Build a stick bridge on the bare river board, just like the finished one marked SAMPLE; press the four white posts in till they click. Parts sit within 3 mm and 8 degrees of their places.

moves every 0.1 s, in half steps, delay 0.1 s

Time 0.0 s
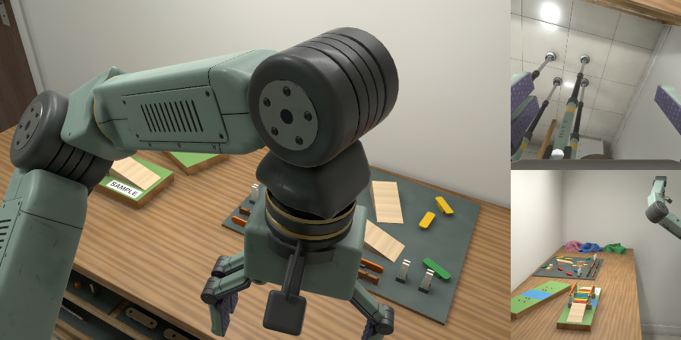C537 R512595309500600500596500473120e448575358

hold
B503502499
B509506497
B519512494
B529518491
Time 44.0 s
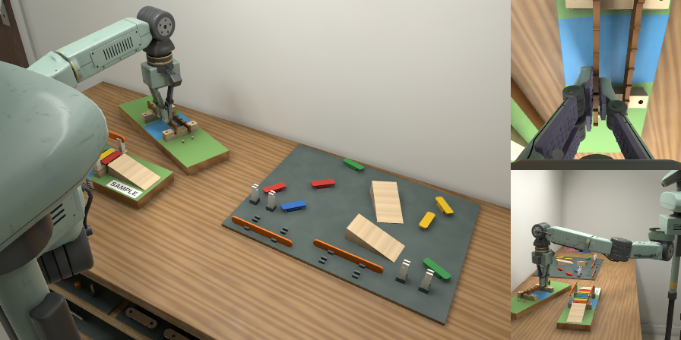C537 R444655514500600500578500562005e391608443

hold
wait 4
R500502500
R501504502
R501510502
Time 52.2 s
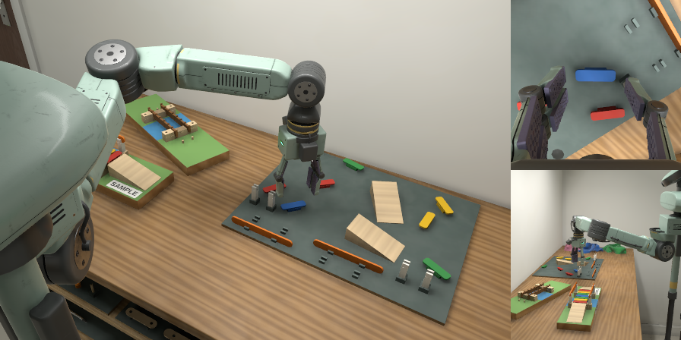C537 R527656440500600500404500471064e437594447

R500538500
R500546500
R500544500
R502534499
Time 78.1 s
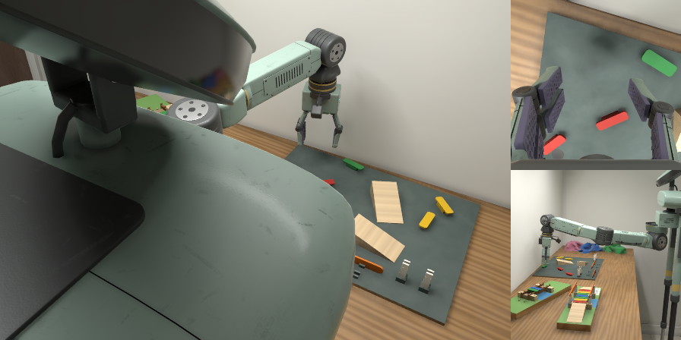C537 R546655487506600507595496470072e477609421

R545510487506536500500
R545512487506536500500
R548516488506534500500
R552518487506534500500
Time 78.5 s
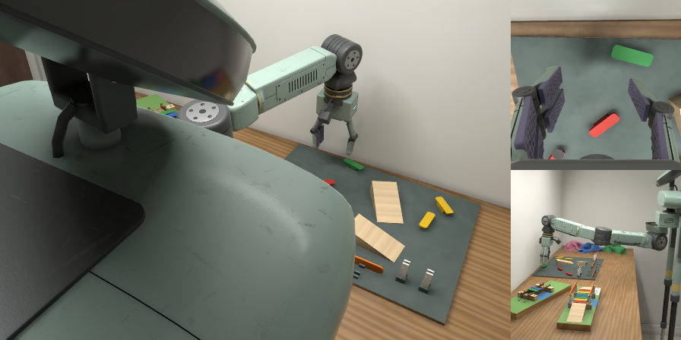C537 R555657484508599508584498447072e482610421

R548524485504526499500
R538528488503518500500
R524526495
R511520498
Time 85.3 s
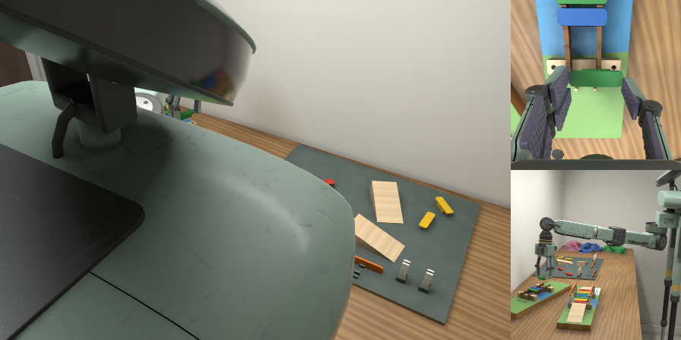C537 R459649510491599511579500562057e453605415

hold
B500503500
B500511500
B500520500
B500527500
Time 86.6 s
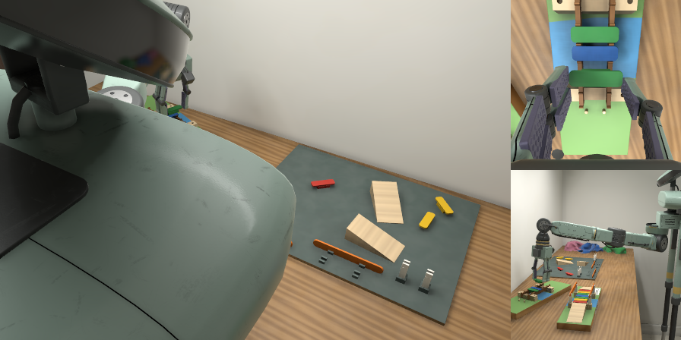C537 R449649516491599511579500562057e443605421

hold
R498510501
R497520500
R497524500
R498518501
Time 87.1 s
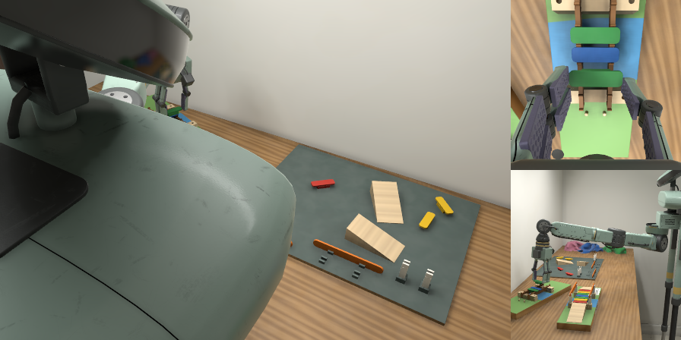C537 R449651516491599511579500562057e443606421

hold
hold
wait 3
R500502500
R500504500
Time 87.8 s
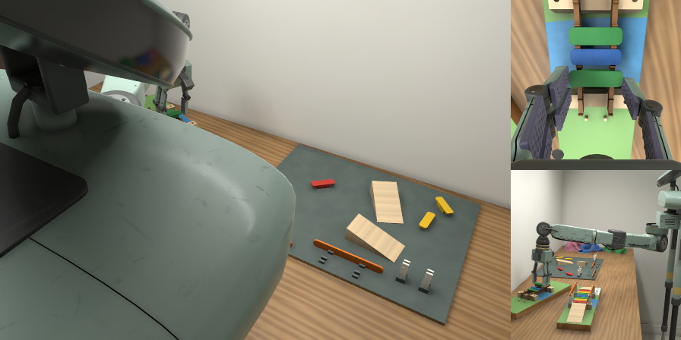C537 R449653516491599511579500562057e442607421

R499510498
R499516498
R500518500
R501516502
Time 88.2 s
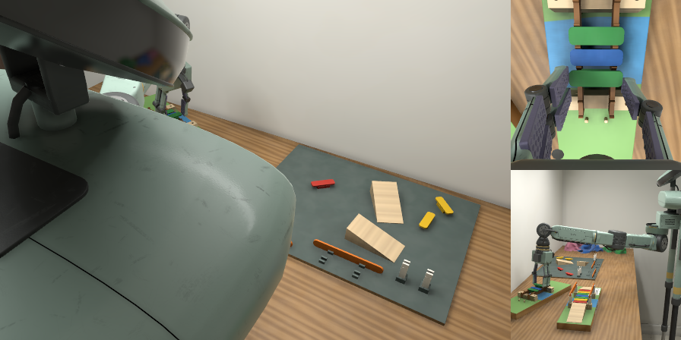C537 R449655516491599511579500562057e441608421

R501510502
R500504500
hold
hold
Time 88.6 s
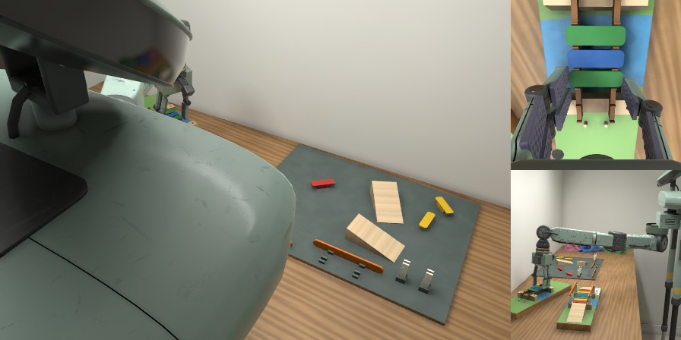C537 R449657516491599511579500562057e441609421

R500502500500500500514
R500502500500500500511
R500500500
hold
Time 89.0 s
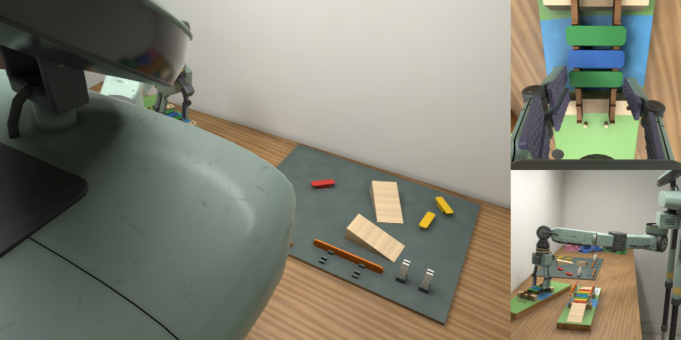C537 R449658516491599511579500562064e440609421

R500492500
R500480500
R507470496500500500503
R518466490
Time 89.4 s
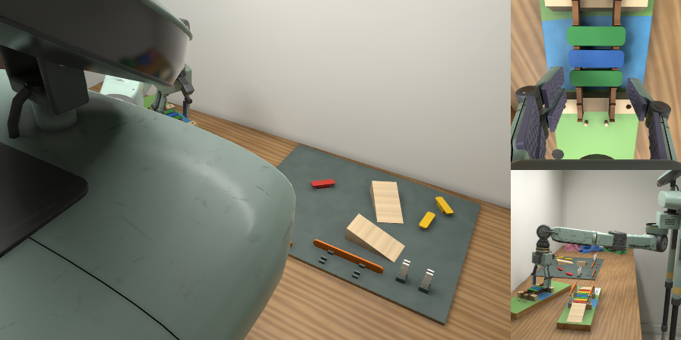C537 R449656516491599511579500562068e441608421

R537470478
R557476468
R577484457500498500500
R590492448
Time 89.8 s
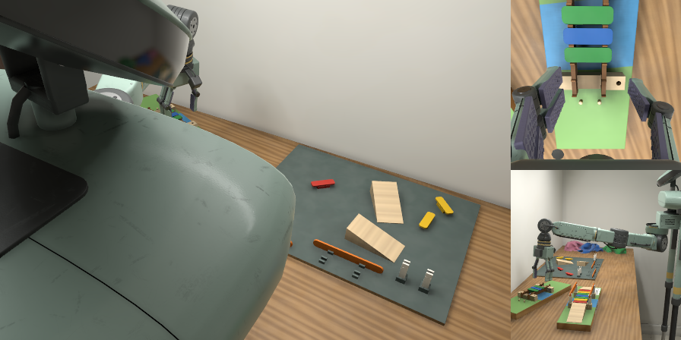C537 R456650512491599512579500562072e438605419

R596500446499496498500
R600504444497496497500
R603506445497496497500
R600508444497494497500
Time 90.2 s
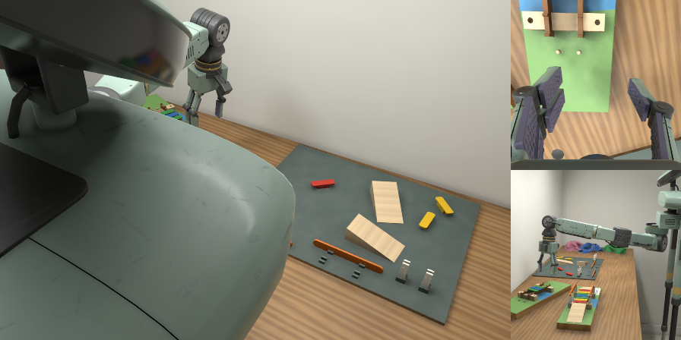C537 R475649501491599511577500564072e435604418

R602508443496494498500
R600506444496494498500
R599506446499496498500
R600506444499496498500
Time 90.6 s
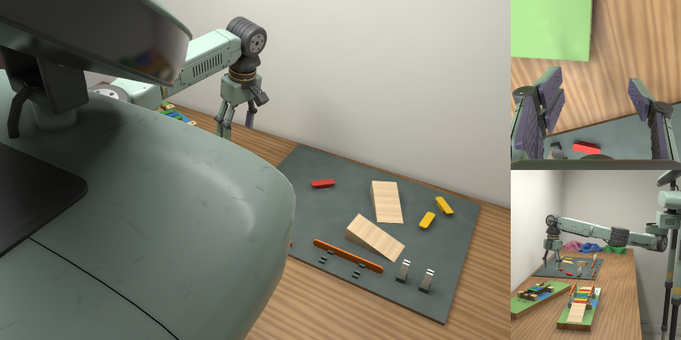C537 R495650490491599510574500567072e439603419

R597506444497494497500e541506517
R599506446497494497500e543510516
R599506446499494498500
R600506444499496498500
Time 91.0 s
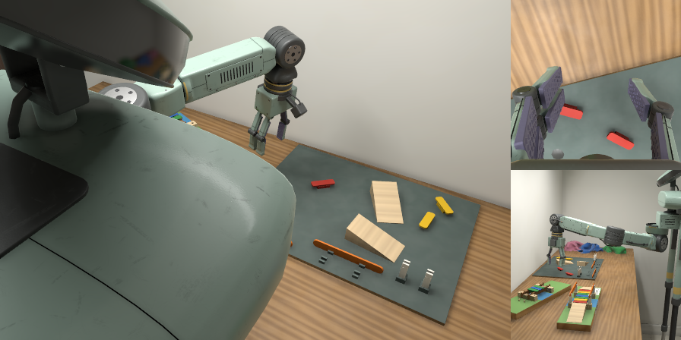C537 R516652479492599509572500570072e447604422

R597506444499496498500
R599508443497494497500
R597506444499494498500
R600506444499494498500
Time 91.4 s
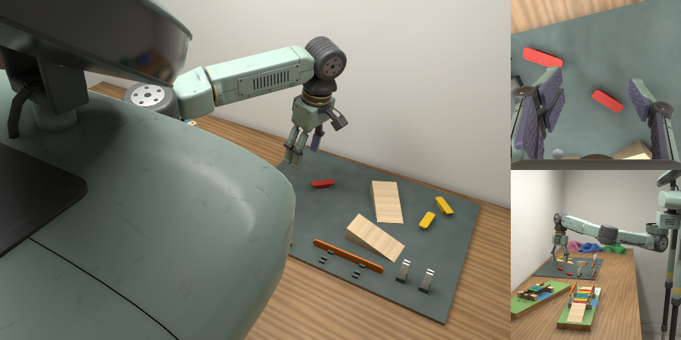C537 R536653467493599508569500572072e459604425

R599506446499496498500
R597506447499496498500
R600506444499494498500
R597506444499494498500
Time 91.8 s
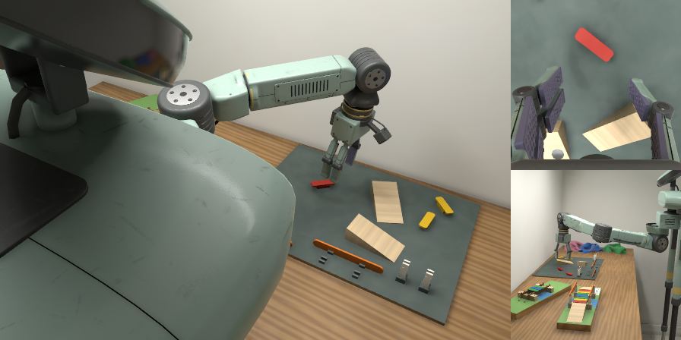C537 R557654456493600506566500575071e475604426

R599506443497496497500
R599508446499496496500
R597510447500494497500
R596512446
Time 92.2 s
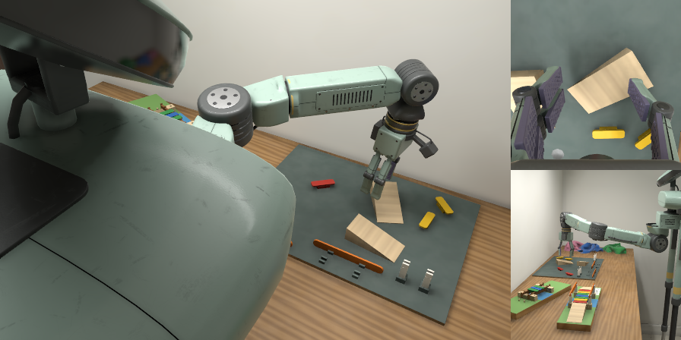C537 R577655444494600505563500577072e492604424

R592516447500498500500
R582522455
R568528462500498497500
R547532475
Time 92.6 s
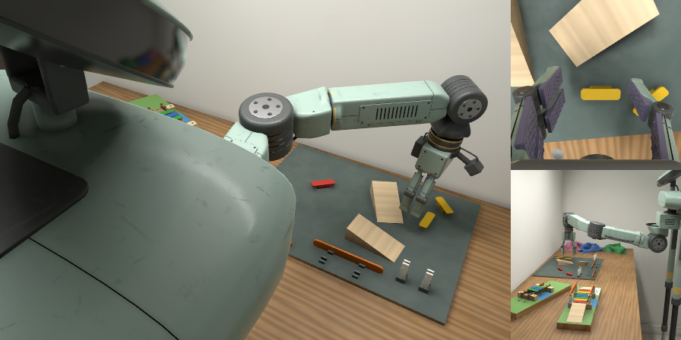C537 R595659433493600504562501579071e510606418

R525528486
R510520494
R504512499
R502506499
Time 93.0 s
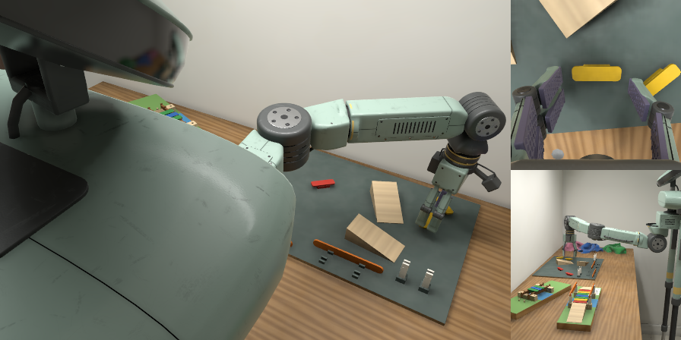C537 R602664430494600504561500579072e516609416

hold
R500500500
hold
hold
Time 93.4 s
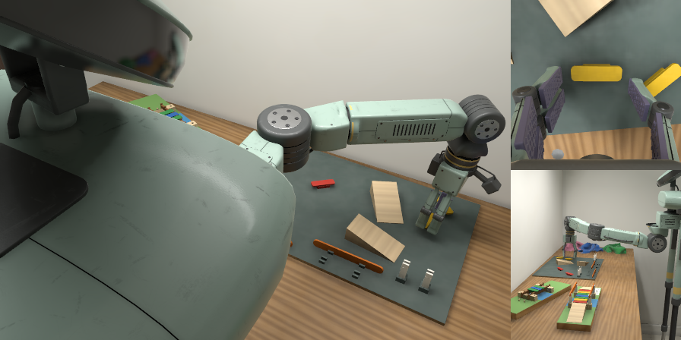C537 R602665430495600505561500579072e516609416

R498504501
R500508503
R500510503
R500508500500498500491
R499510498
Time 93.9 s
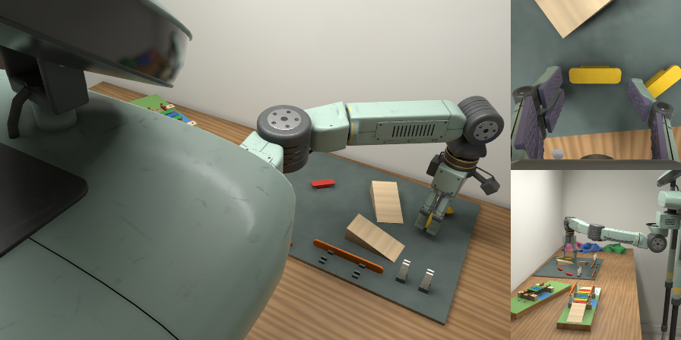C537 R602666430495600505561500579072e516610416

R498510501
R498506501
hold
R500498500500500500460
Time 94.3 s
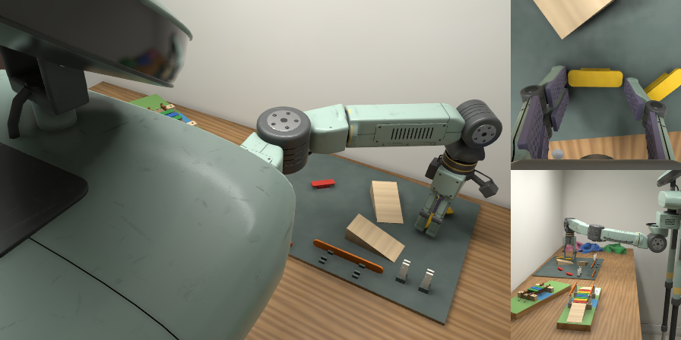C537 R602668430495600505560500580063e516611416

R500500500500500500460
R500500500500500500460
R500500500498500501490
R500500500498500501490
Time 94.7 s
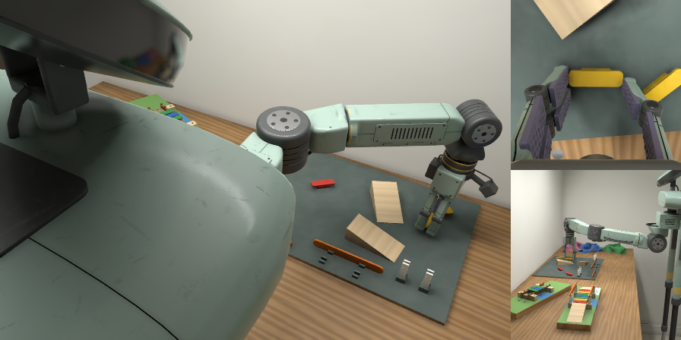C537 R602668430495600505560499580057e516611416

R500500500500500500490
hold
hold
hold
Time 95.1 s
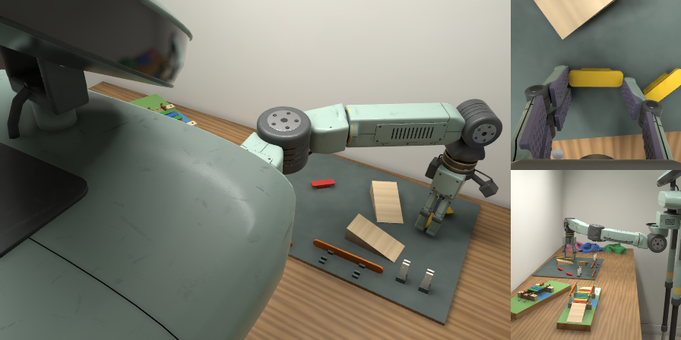C537 R602668430494600504560500580057e516611416

hold
hold
hold
R502500499
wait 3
R500486500
R498470501
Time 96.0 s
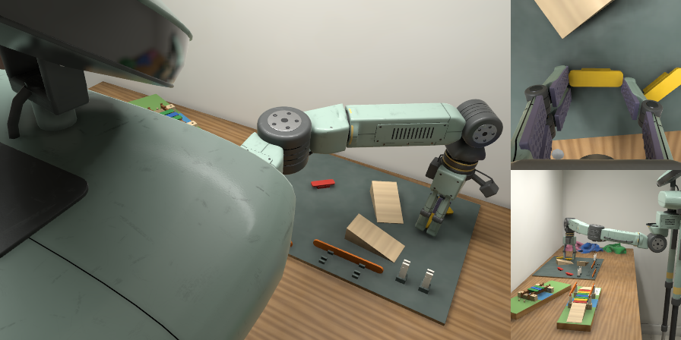C537 R602668430494600504560500580057e516611416

R488456505
R475454514500502500500
R454458527
R435464535
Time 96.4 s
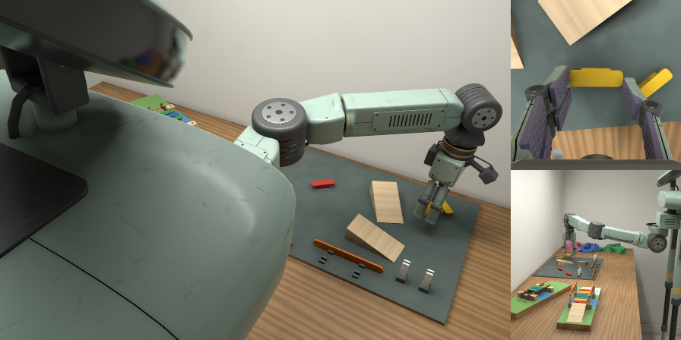C537 R599659432495600505561500579057e514607417

R418470545498502501500e424492529
R406478550498504501500
R398486557498504501500
R395490557500504500500
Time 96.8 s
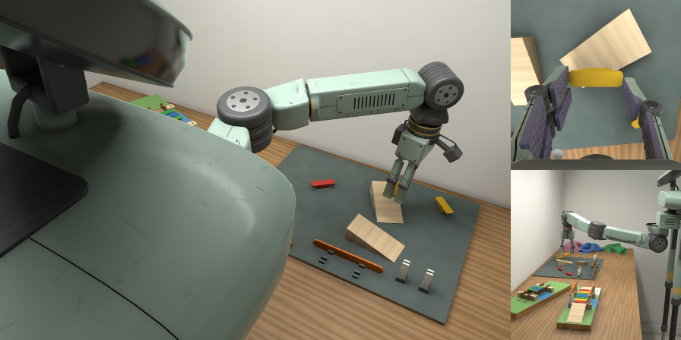C537 R582654441495600505563500578057e499604422

R395492557500506500500
R395492557498506501500
R395494557498506501500
R395494557500506503500
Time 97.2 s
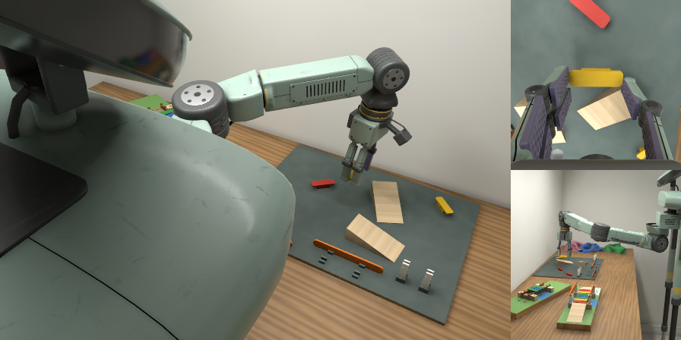C537 R560652453495600504566500576057e479604426

R395494557501506502500
R400492556500506500500
R398492557500504500500
R395494557498504501500
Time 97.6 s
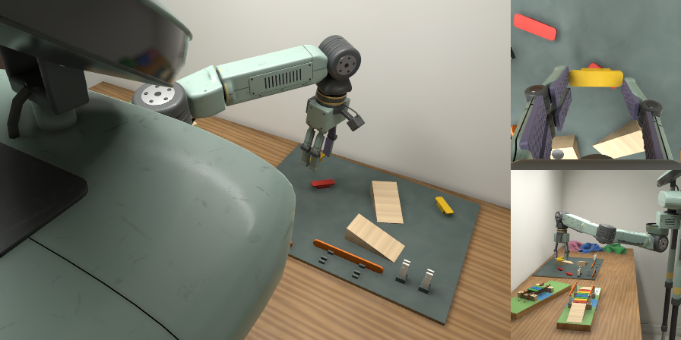C537 R539650465496600505569499572057e462603425

R397494555500506503500
R395494557501506502500
R395492557500506500500
R397492555500506500500
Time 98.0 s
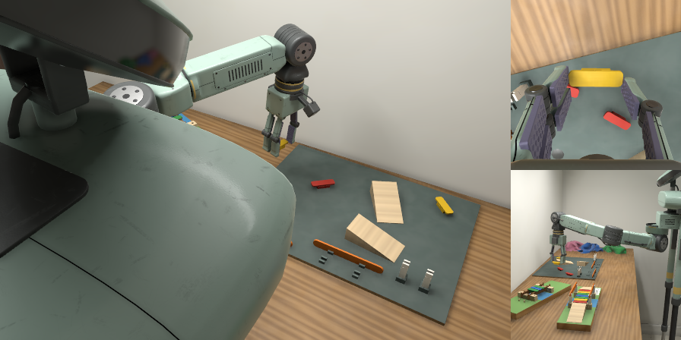C537 R517649476495600505572500570057e449603423

R395494557500506500500
R397494555501506502500
R394494558501506502500
R395494557501506502500
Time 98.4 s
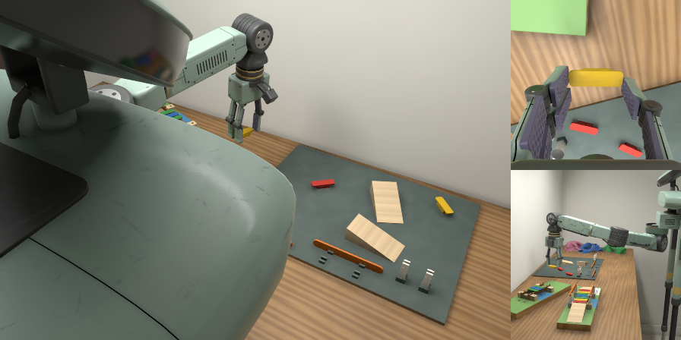C537 R496648488496600505575500566057e440604419

R397494555501504502500
R400494556501504502500
R398496557501504502500
R395500557501504502500
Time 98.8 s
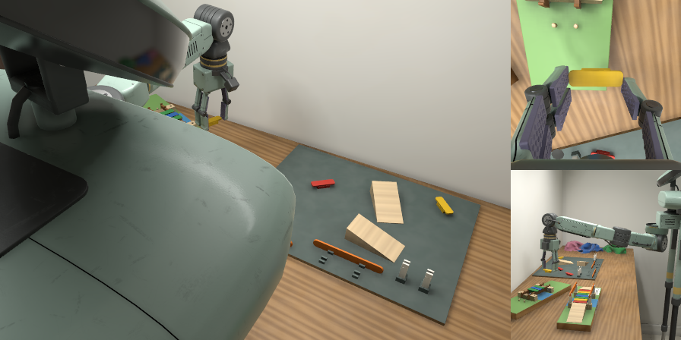C537 R475647499496600505577500564057e436603418

R403508553
R419514544501502502500
R440524534
R462530523
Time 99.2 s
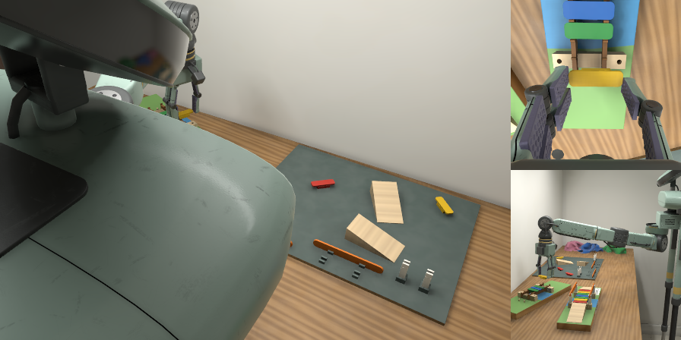C537 R456648509496600505578500562057e439604419

R484528512
R497518505
hold
R500504500
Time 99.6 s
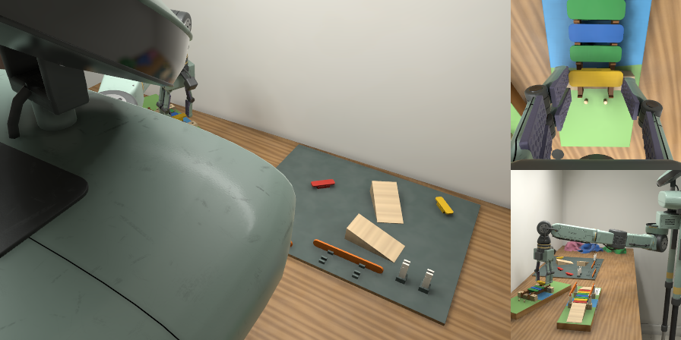C537 R453653512495600505578500562057e441607420

hold
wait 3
R500504500500498500500
R498510501
R498516501
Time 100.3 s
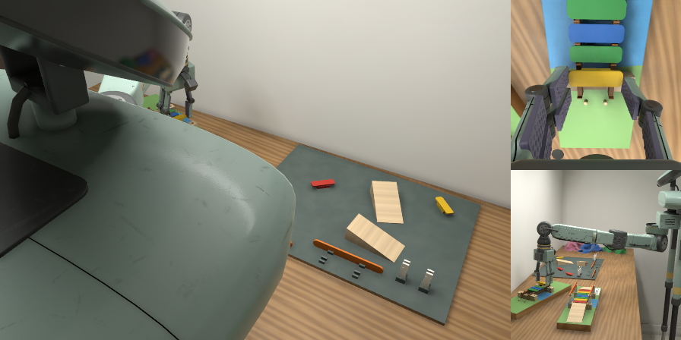C537 R453654512495600505578500563057e440607420

R500518500
R500516500
R500510500
hold
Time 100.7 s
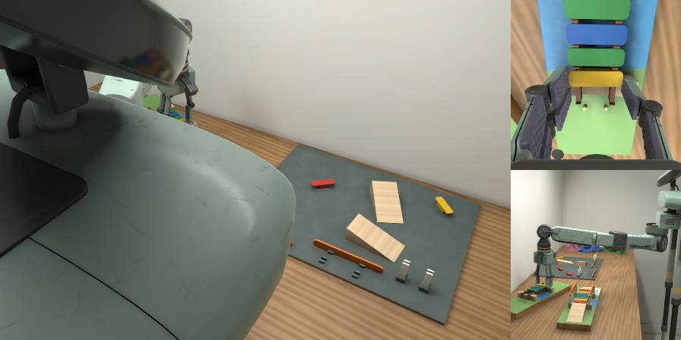C537 R452657512495600505578500563057e440609420

R500502500
hold
R500502500500500500515
R500502500500500500511
hold
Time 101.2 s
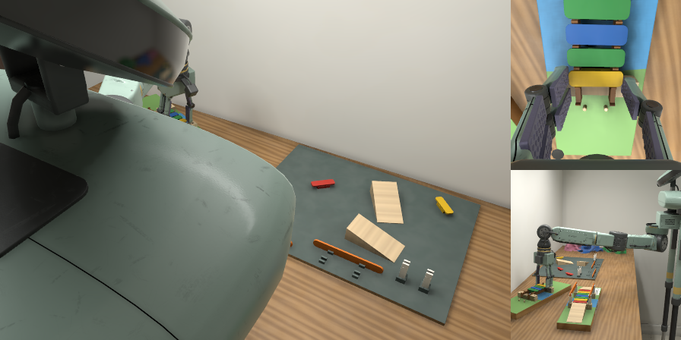C537 R453657512495600506578500563058e439609420

hold
R500496500
R500486500
R502474499500500500504
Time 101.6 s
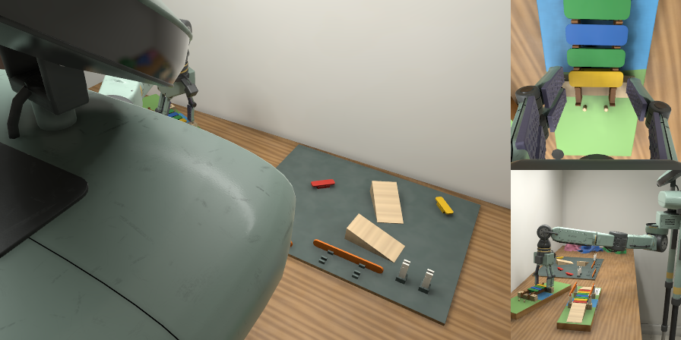C537 R452657512495600505578500563068e439609420

R513468494
R529468485
R554476471500504500500
R574484460497506500500
